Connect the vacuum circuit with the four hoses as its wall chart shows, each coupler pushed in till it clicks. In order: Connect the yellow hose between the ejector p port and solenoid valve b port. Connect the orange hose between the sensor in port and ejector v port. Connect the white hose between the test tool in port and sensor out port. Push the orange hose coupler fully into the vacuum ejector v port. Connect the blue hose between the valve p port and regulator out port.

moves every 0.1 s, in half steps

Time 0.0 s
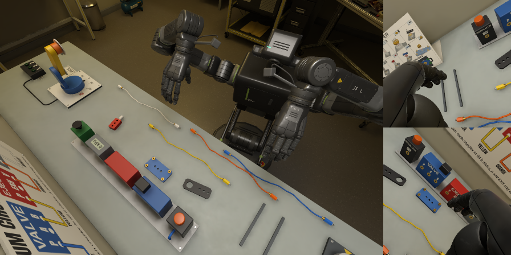C555 R488631384500600500455500411096t515488623i521606624m504606625r487607622l472604602e465628460 L560632331500600500545500589096t515512623i521394624m504394625r487393622l472396602e646611343

R503498501 L503498501
Lm500502500
Li498500500m500519499r500511501l500502501
Li496500500m500544485r500542494l502524507
Li495500500m501555462r502563467l506554496
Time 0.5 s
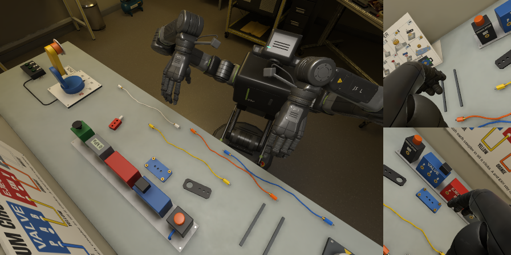C555 R488631384500600500455500411096t515488623i521606624m504606625r487607622l472604602e465628460 L560632331500600500545500589085t515512623i518395624m504428617r487423620l473411608e645611343

Lm502541456r503550448l507561468
Li498500500m502517469r502523457l505538455
Lm501504488l501511465
Lm500501494l500500486
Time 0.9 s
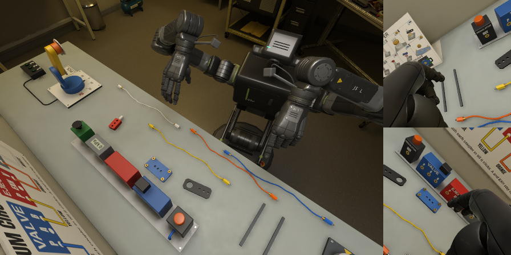C555 R488631384500600500455500411096t515488623i521606624m504606625r487607622l472604602e465628460 L560632331500600500545500589071t515512623i515395624m506456579r490461571l478462564e645611343

Lm500500496r500500498l501500497
Rm500498500 Lr500500498l501500498
Ri498500500m500481499r500489501l500498501 Lr500500498
Ri496500500m500456485r500458494l502476507 Lr500500498
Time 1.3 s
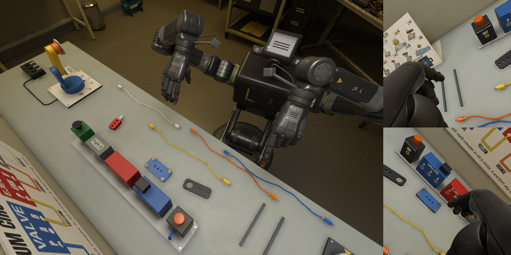C555 R488631384500600500455500411096t515488623i520606624m504594625r487599622l472602603e465628460 L560632331500600500545500589072t515512623i515394624m506456575r490461568l479462561e645611343

Ri495500500m502445462r502437467l506446496 Ll500500499
Rm502459456r503450448l507439468 Lr500500499
Ri498500500m502483469l505462455 Lr500499499l500499499
Rl501489465
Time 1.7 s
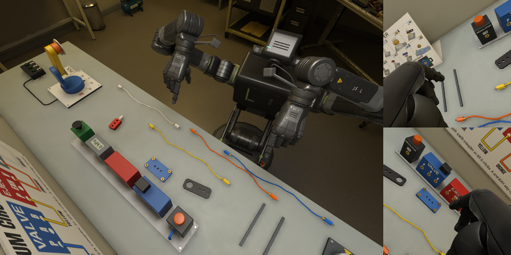C555 R488631384500600500455500411071t515488623i516605624m506544579r490540572l479537570e465628460 L560632331500600500545500589072t515512623i515394624m506456575r490460567l479461560e645611343

Rm500499494l500500486 Lr500499499
Rm500500496r500500495l501500495
R504492503l501501496 L504494503
R505482504l500501497e497496490 L505482504e494502492
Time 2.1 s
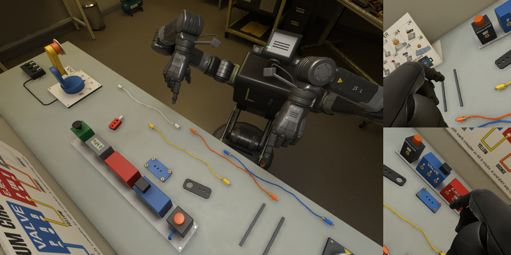C555 R488630384500600500455500411072t515488623i515605624m506544575r490540567l479539560e465628460 L560631331500600500545500589072t515512623i515394624m506456575r490460566l479461560e645611343

R505468506498500501500e495488487 L505468506498500501500e489496488
R505458506e495476487 L505456506e490486489
R505448504e500464491 L505448504498500501500e491474496
R505442504e503458489 L505442504e488468499
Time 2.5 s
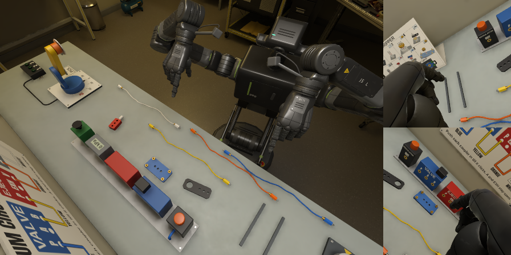C555 R488622385500600499455499411072t515488623i515605624m506544575r490540566l479539559e464624458 L561623332500600499545501589072t515512623i515394624m506456575r490460566l479461560e644609342

R503438501e506454490 L503440501e488466502
R503446501e505456493 L503446501e490466503
R502448499e505456497 L502450499e493464504
R502448499498500501500e505454502 L503450501e497462506
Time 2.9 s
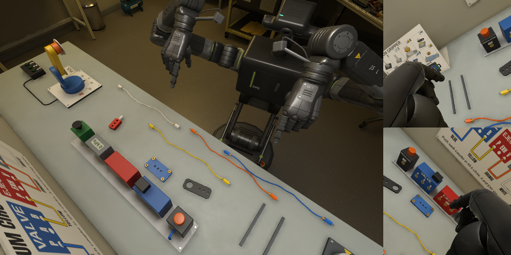C555 R488611385500600499455500411072t515488623i515605624m506544575r490540566l479539559e466615456 L561612332500600499545501589072t515512623i515394624m506456575r490460566l479461560e642602343

R504448500e507454501 L503448501e495462507
R504454500e504458500 L503454501e496466505
R503454501e506456499 L502454499e496464505
R502452499e505454502 L502452499e496462505
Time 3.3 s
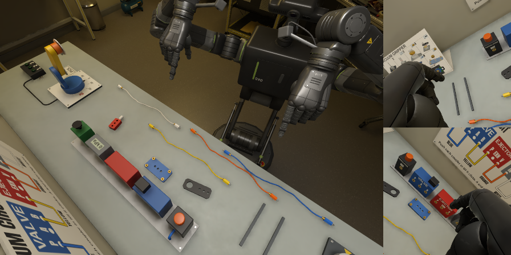C555 R488603385500600499455499411072t515488623i515605624m506544575r490540566l479539559e467607456 L561603332500600499545501589072t515512623i515394624m506456575r490460566l479461560e641595344

R502446499e506452499 L502448499e494460505
R503448501e506452499 L503448501e494462505
R503452501e505456497 L502452499e494464505
R502456499e505458497 L502456499e495468503
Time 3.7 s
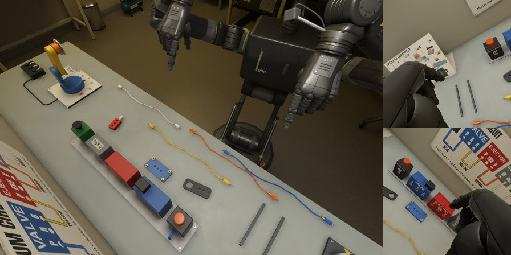C555 R488593385500600499455499411072t515488623i515605624m506544575r490540566l479539559e468598457 L561594332500600499545501589072t515512623i515394624m506456575r490460566l479461560e640587345

R502454499e505458497 L502456499e495468503
R502458499502500499500e504460498 L502460499e494470501
R502456499e504458495 L503456501e491470500
R502454499e503460494 L503456501502500499500e488470499
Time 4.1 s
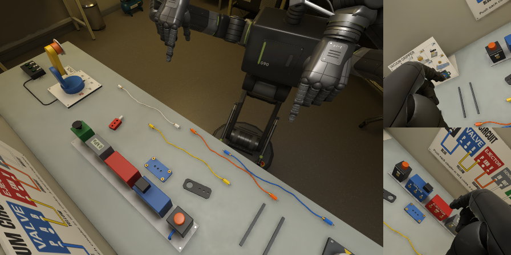C555 R488585384501600500455500411072t515488623i515605624m506544575r490540566l479539559e469590456 L560586331500600499545501589072t515512623i515394624m506456575r490460566l479461560e638581345

R504456498e503462496 L504458498e490472498
R504468500e499468498 L504470498e491480496
R503482501501500502500e498484496 L502482499e490496494
R503492501 Le488506495
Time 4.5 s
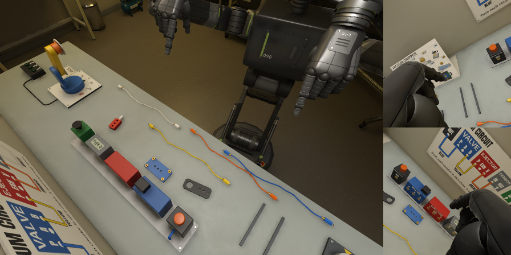C555 R488580384500600500455500411072t515488623i515605624m506544575r490540566l479539559e469584455 L560581331500600500545500589072t515512623i515394624m506456575r490460566l479461560e636577345

hold
hold
L505494502
hold
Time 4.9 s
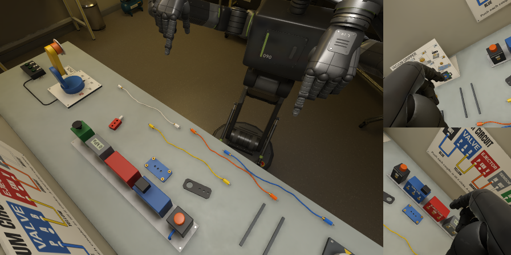C555 R488580384500600500455500411072t515488623i515605624m506544575r490540566l479539559e469585455 L560581331500600500545500589072t515512623i515394624m506456575r490460566l479461560e635578344

hold
B498494493
B493482479
B486468462
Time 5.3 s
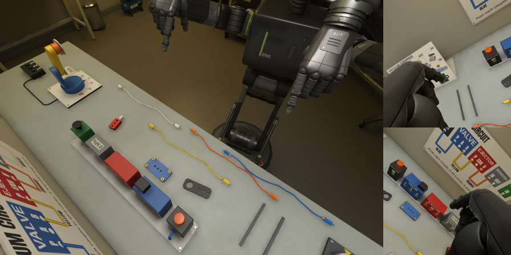C555 R484580389499600501451500413072t515488623i515606624m506544575r490540566l479539559e467584460 L555582334499600501548499587072t515512623i515394624m506456575r490460566l479461560e631578346

B482458451
B481455447
B483459453
B487469464
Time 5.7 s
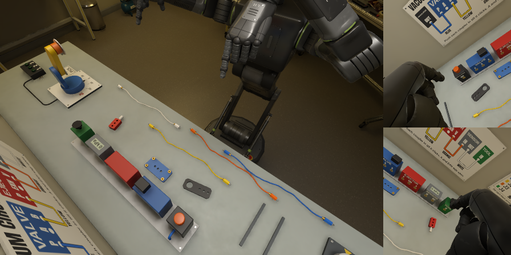C555 R463580423501600499440500420072t515488623i515606624m506544575r490540566l479539559e458585494 L526580359501600499560500580072t515512623i515394624m506456575r490460566l479461560e604578357

B493484481
hold
hold
hold
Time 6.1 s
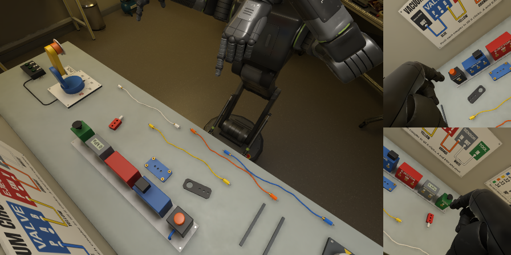C555 R463580426499600501438500421072t515488623i515606624m506544575r490540566l479539559e457584500 L524581360500600501562500579072t515512623i515394624m506456575r490460566l479461560e599579359

hold
hold
hold
hold
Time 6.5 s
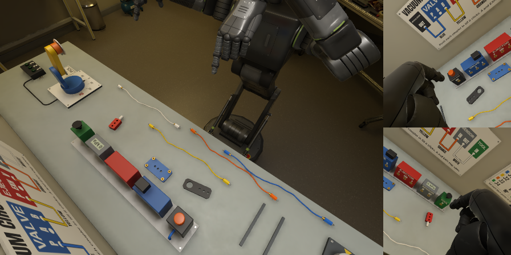C555 R461580429500600500438500422072t515488623i515606624m506544575r490540566l479539559e457584502 L521581363500600500562500578072t515512623i515394624m506456575r490460566l479461560e598578360

hold
hold
hold
hold
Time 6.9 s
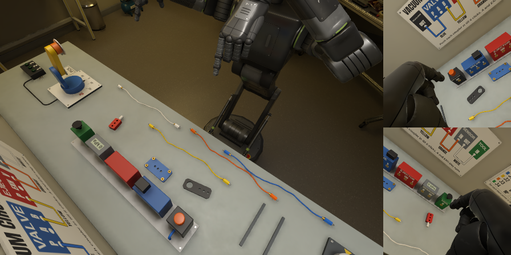C555 R461580428500600500438500422072t515488623i515606624m506544575r490540566l479539559e457584501 L522581361500600500562500578072t515512623i515394624m506456575r490460566l479461560e598578360

R509502491494500492500t500504501i500497501e500500504 L503504494t500496501i500503501
R520506474486498482500t500509502i500491502e499500507 L508510480500498500500t500491502i500509502e520502494
R534510453477498469500t500511501i500489501e497510504 L512522462498496501500t500489501i500511501e531500491
R545508438472500458500t500512500i500488499 L514528452498494501500t500488500i500512499e540498490
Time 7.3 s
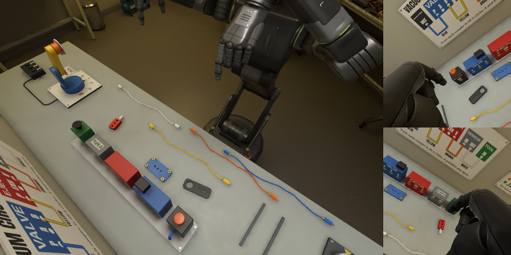C555 R466582422514599490439501421056t515498625i515595626m506544575r490540566l479539559e457585502 L523584357500600499561500579056t515502625i515405626m506456575r490460566l479461560e601578359

R554506431465502446500t500510496i500489493 L517538442498494501500t500490496i500511493e541504488
R558500429463502438500t500510490i500488485 L518540439497494499500t500490490i500512485e537514485
R558492434463504429500t501512483i501489484e488548481 L520544438497494499500t500488483i500511484
R556482439467506424500i501490489 L521546442497494499500i501510489
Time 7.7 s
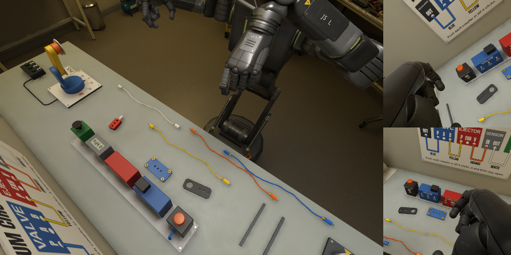C555 R477581407551580469439508422033t517513612i516578609m506544575r490540566l479539559e455592500 L526592345501600498558501582032t516487612i516422609m506456575r490460566l479461560e608581356

R550472445470508421500t500510491i501490496 L524550442496494497500t501490491i502510496
R546464449474508419500t500511497i500494500 L524548442494494497500t501489497i501506500
R537458454476510415500t500506498i501494498m500500499r500501499l500500499 L524548447494494497500i500505500
R528454458478510414500t500499500i500498500r500501500l501500500 L523548450495496496500t500498500
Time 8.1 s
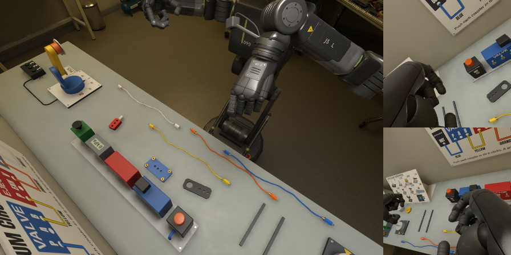C555 R486574398578544456442525422019t516523606i517570607m506544574r490540566l478539559e453601497 L529601336503600495555502584018t517476607i517430608m506456575r490460566l479461560e613587353

R515450463481510411500t501500500i500498500 L525552453495496496500t500501500i500502500
R505448466484510409500l500500501 L523552454495496494500t500501500
R491448469487508405500t500504500m500500501 L523552458495498494500t500501500i500502500m500500499e526520493
R481450472488508407500t500507498i501492498m500500499r500500499l500500499 L523550461495498494500t500495498i501506498m500500498r500500498l500500498
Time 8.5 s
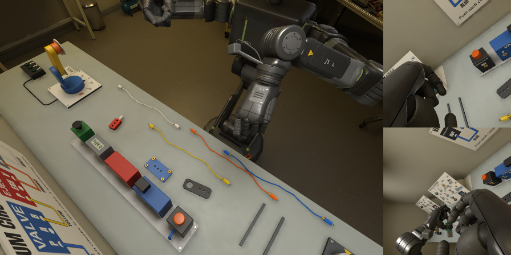C555 R486561390583481448462549421017t517524606i517568607m506544574r490541566l479539560e453609495 L534612325508599492553502585017t517477607i517432608m506456574r490460566l479461560e617592352

R466456473490508404500t500502500i500500501m500500501r500499500l501500500 L523552466493500495500t500499499i500501499m500500499r500500499l500500499
R455462474493508404500i500502500 L520552469492500493500t501499500i500498500m500500501
R441472474494508402500m500500501e501528502 L521554471494500492500m500500501r500500501l500500501
R433480476494506402500i500501500e501520502 L517550473494502492500t500500501e509532495
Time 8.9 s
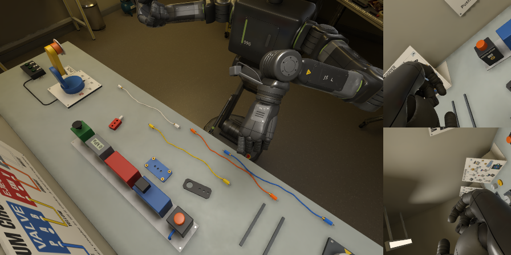C555 R475553384552433447494559420016t517526606i517569607m506544575r490540566l479539560e453615494 L538623319512599488553504585016t517475606i517432607m506456574r490460566l478461559e621597350

R424496476496506401500 L517552476494502492500
R420506476496506401500 L514550479493504490500
R416524476496508401500 L512552485493504490500
R414536477495508399500 L511552487493506490500
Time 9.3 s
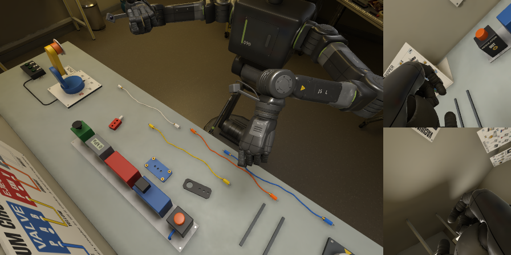C555 R457554379498415448528550418016t517525606i517568608m506544574r490540566l479539560e453616495 L540633315518597483555504583016t517475607i517431607m506456574r490460566l478461560e623602350

R415554479495508399500 L509552491494506492500
R415570479498508400500e500482496 L507550492494506492500
R419590479498510400500e501502488 L504550495494508492500
R425602481498512400500e501514481 L501550497493508490500
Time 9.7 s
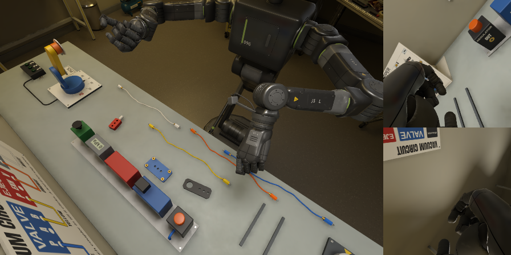C555 R439570375443434452547521414016t517525606i517568608m506544574r490540566l479539560e453612496 L541643313522595478560504580016t517475607i517431607m506456574r490460566l478461560e624606349

R435620484497514403500e502520478 L501552502494510489500
R446630487497516403500 L497550504495510491500
R461642491498520404500 L497550506495510491500
R473652496500522405500 L494550510494510492500
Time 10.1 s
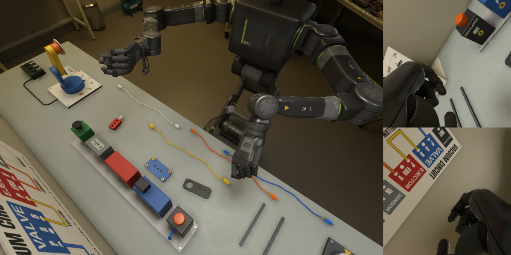C555 R428593373412475460543493410016t517525606i517568608m506544574r490540566l479539560e453617491 L541652313527593474564503577016t517475607i517431607m506456574r490460566l478461560e623610349

R489660501501526407500 L493550513494512492500
R502666508503530410500e511544469 L492550515494514492500e494514501
R519668515504534412500e513544468 L491548518496514493500
R534670523506536416500e516546469 L491548518496514493500
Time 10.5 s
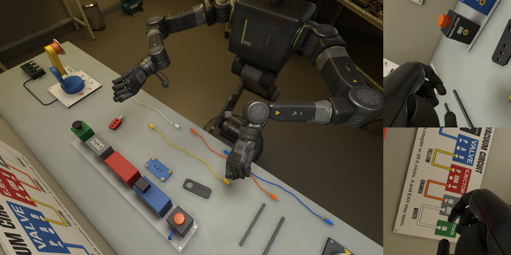C555 R428632375410538480511475404016t517525606i517568608m506544574r490540566l479539560e455626486 L539663315529590468571502570016t517475607i517431607m506456574r490460566l478461560e622613349

R551668532509540418500e518550470 L489548522496514493500
R561660538514540423500 L487546523495514494500
R570644543516540431500 L488544524495514494500
R569624545518538443500 L491540522495512496500
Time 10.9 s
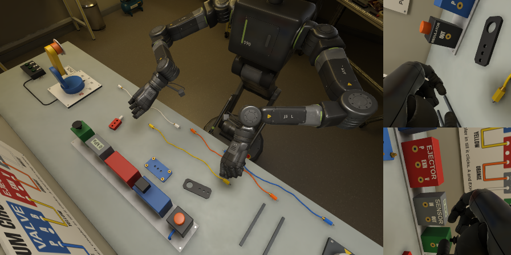C555 R439660382433574503479485403016t517525606i517568608m506544574r490540566l479539560e459636481 L537671319530588463577501564016t517475607i517431607m506456574r490460566l478461560e620617350

R561592540515532456500 L494528519496508497500
R548564531513524468500 L497522515498506496500
R526532520507514483500 L497510508499504498500
R512512510
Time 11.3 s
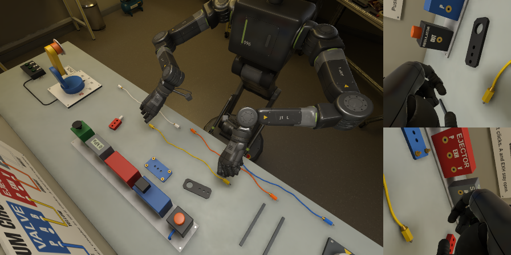C555 R449676389454587519461500408016t517525606i517568608m506544574r490540566l479539560e462642479 L536676321530587460580500560016t517475607i517431607m506456574r490460566l478461560e619620350

hold
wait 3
L502496504
R501496502 L502494504
hold
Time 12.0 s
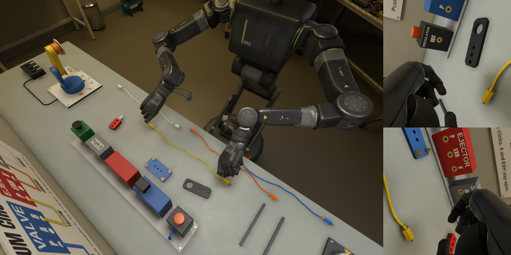C555 R449676389454587519461500408016t517525606i517568608m506544574r490540566l479539560e462642479 L536676321530587460580500560016t517475607i517431607m506456574r490460566l478461560e619620350

hold
hold
hold
Le504520503
Le505544506
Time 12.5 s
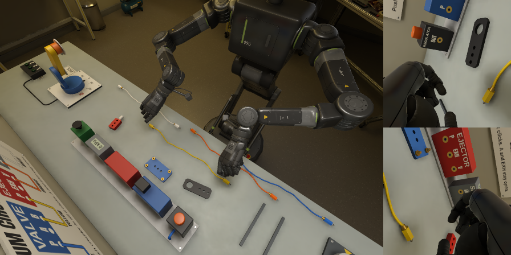C555 R449675389454587519461500408016t517525606i517568608m506544574r490540566l479539560e462642479 L536675321530587460580500560016t517475607i517431607m506456574r490460566l478461560e619620350

Le507560510
Le502564512
Le501562515
Le496562518
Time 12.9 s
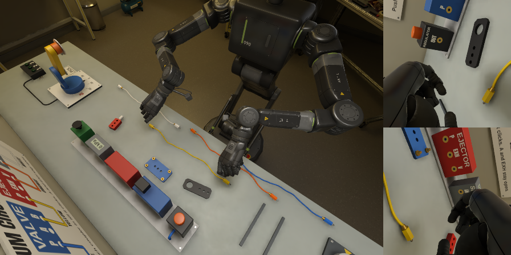C555 R449675389454587519461500408016t517525606i517568608m506544574r490540566l479539560e462642479 L536675322530587460580500560016t517475607i517431607m506456574r490460566l478461560e620632352

Le495562521
Le492564524
Le489564526
Le489556526
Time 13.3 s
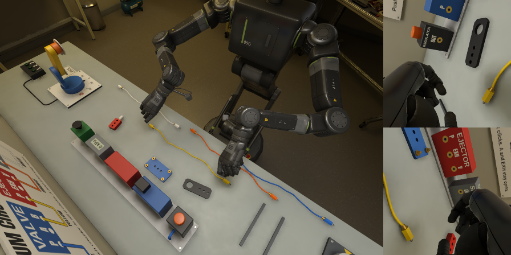C555 R449675389454587519461500408016t517525606i517568608m506544574r490540566l479539560e462642479 L536675321530587460580500560016t517475607i517431607m506456574r490460566l478461560e619644356

hold
hold
hold
hold
R501508502504504503500t500501500i500499500 L498508501495496496500t500499499
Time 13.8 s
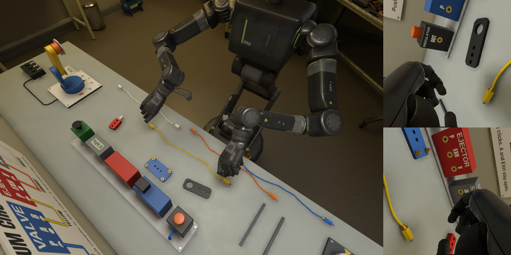C555 R449675389454587519461500408016t517525606i517568608m506544574r490540566l479539560e462642479 L536675321530587460580500560016t517475607i517431607m506456574r490460566l478461560e618648358

R498520501506510508500t500504499i500496499m500500499r500501499l500500499 L496520500494492492500t500496499i500503499m500500499r500500499l501500499
R496536502510518515500t500502499i500498499l499500500 L491538500488484486500t500499500i500502500m500500501r500500499l501500500
R494546501513522520500t500505499i500496499m500500498r500501498l500500498e522514459 L490550498485480483500t500497499i500503499m500500499l500500499
R495554503516524521500t500499501i500501501m500500501r500500501l500500501e525514453 L488554499483478480500t500501501i500500501m500500501r500500501l500500501
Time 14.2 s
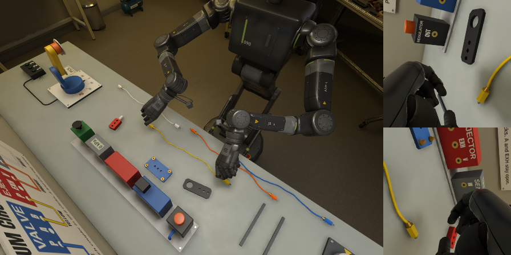C555 R448681390450581529452502412011t517529606i518566607m506544573r490541565l479539559e465644474 L535682321540581458574498567012t517472606i517433607m506457574r490460565l479461559e612650360

R495554503516524521500l500500501 L488554499483478480500
R496550502516522521500l500500501 L488552499484480481500
R496548502515520519500 L491550500485484483500
R498548501511512517500 L496548502486490487500
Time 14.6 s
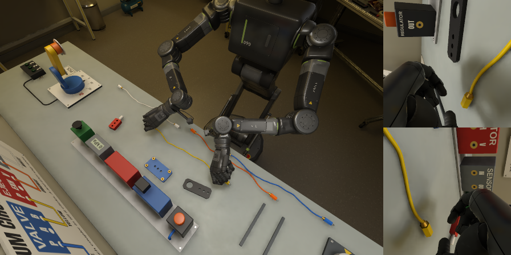C555 R447691390445570545439503421013t517527607i517567608m506543574r490540566l479539560e471648465 L533692320556571456564497577013t517473607i517433608m506457575r490460567l479461560e601654365

R501546502508504511500 L499546503490496489500
R504538503504500507500 L501536502495500494500
R501526502 L501526502
R501520502 L501518502
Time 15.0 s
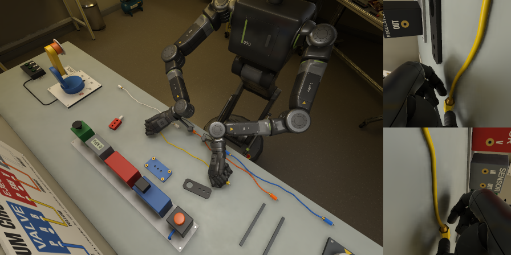C555 R446699391442565549437502422013t517527607i517567608m506543574r490540566l479539560e474651462 L533699320560565454563497578013t517473607i517433608m506457575r490460567l479461560e598656368

R501516502 L501516502
L501512502
R503510501
Lt501500500
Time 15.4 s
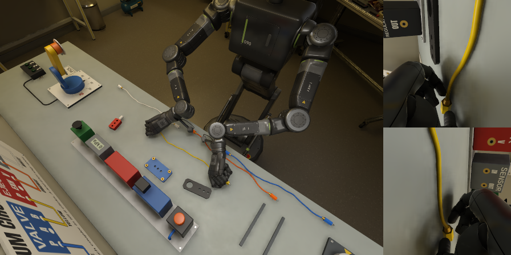C555 R446700391442565548437501422013t517527606i517567607m506543574r490540566l479539560e475651462 L533700320560566454563498578013t516473607i517433607m506457575r490460567l479461560e597657368

Rt501499500
Li500499501
Rt501505500i501495500 Lt501495500i500504501
Rt501505500
Li501505501
Ri501495500 Li501505500
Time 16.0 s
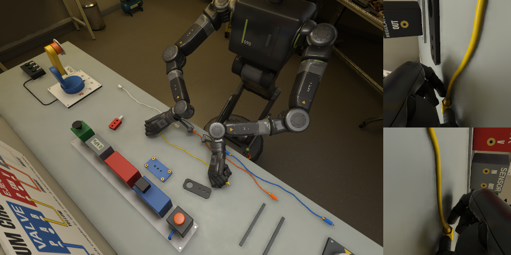C555 R446700391442566548437501422009t517531606i517566608m506543574r490540566l479539560e475651462 L533700320559566453563499578009t517470606i517435608m506457575r490460567l479461560e597656368

Li501505500
Rt501501500i501495500 Lt501498500i501505500
Rt501502500i501495500 Li501505500
Rt500502500 Lt501497500i501506500
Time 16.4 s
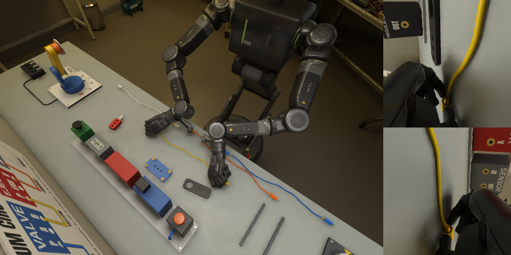C555 R446700390442566548437501422006t517532606i518564608m506543574r490540566l479539560e475651462 L532700320559566453563499578006t517467606i518437608m506457575r490460567l479461560e597656368

Rt500503500i501495500
Ri501495500 Lt500497500i501506500
Ri501494500 Lt501495497i502508496m500500498r500500498l500500498
Rt501501499i501496498m500500499r500500499 Lt502487492i503515491m500500497r500500497
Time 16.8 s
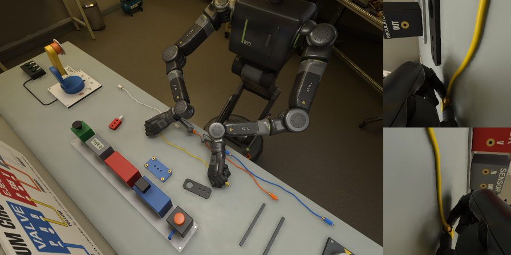C555 R446700390442566548437501422004t517534606i518563609m506543574r490540566l479539560e475651462 L532700320559566453563499578003t517466606i518439608m506457574r490460566l478461559e597656368

Rt501509495i502488494m500500497r500500497l500501498 Lt503481488i505520487m500500497r500500497l501500497
Rt502516490i504482489l501500497 Lm500500497r500500497
Rt503518489i504481489m500500497r500500497l501500497 Li504519489m500500497r500500497l501499497
Rt503519489i504481489m500500497r500500497l501501497 Lm500500497r500500497
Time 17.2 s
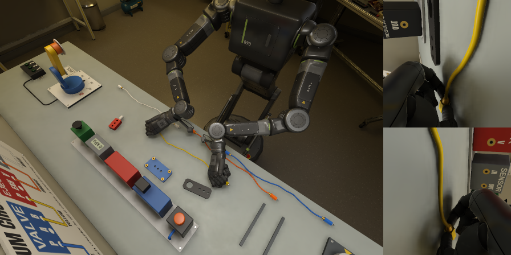C555 R446700390442566548437501422002t517536605i518561607m506543571r491540563l479539557e475651462 L533700320559566454563498578002t517465606i518439607m506456570r490460562l479460556e597656368

Rm500500497l501500498 Lm500500497r500500497l500500498
Rm500500497r500500497l500500498 Lm500500497r500500497l500500498
Rm500500497l500500498
R504508503m500500497r499500497l500500498 L505510504m500500497r500499497l500499498
R504498503502502499500 L505500504499498498500
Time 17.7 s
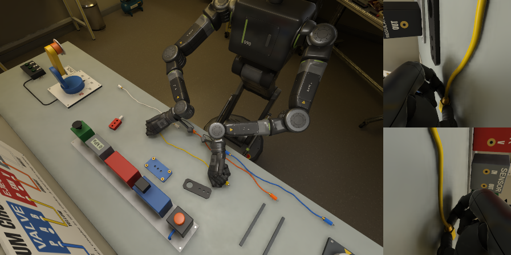C555 R446700390442566548437501422002t517536606i518561607m506544566r490540559l479540554e475651462 L533700320559566454563498578002t517464606i518439607m506456566r490460558l479460553e597656368

R505484504500502500500m500500497r500501498l500501498 L505486504498498501500
R505468504498496501500 L503470505498504501500t503482488m500499498r500499499l500499499
R505452502496486502500t502517489i503483490m500501498r500501498 L503454505499514503500t502483489i503518490
R510442502498470501500t501513492i502487493m500501498l500501499e464472535 L499442512499530503500t501487492i503513493m500499498r500499499l500499498
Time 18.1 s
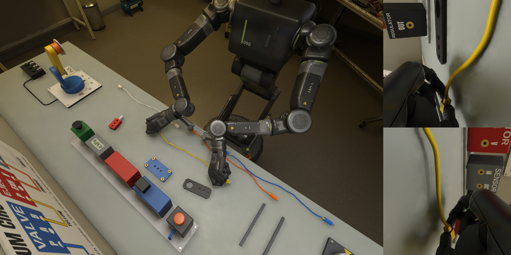C555 R447695390441566546439501421002t518536606i519560607m506544563r490541557l479541552e473650464 L533696321558566451565499576002t519465606i519440608m506456563r490459557l478458552e599656367

R516436501497456499500t500508495i501491496r499501498l500501499e454466551 L498436514499544503500t499491494i501509495m500499498r499499499
R520436499499446498500i501492496m500501499e452462559 L496434518501554502500t500492495i499508496m500499499e569468464
R523440497499442498500t501510494i502490495r500502499 L492438520503558501500t501491494i498510494r499498499
R521444493499442498500t501512493i502488494 L490444521503558501500t502488493i501512493m500500501r500499500
